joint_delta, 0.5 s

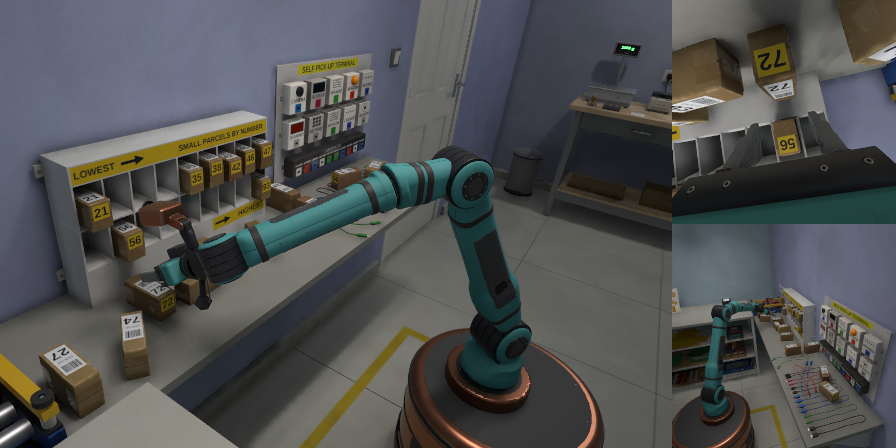R joints -35 24 85 -68 51 92, 913 407 122, 83 -29 -48, 33 94 0, 66. Base. Camera 386 1201 728, 15 -88 -46, -97 -21 9

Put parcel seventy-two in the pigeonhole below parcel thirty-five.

R488499530479497538500 B500500500
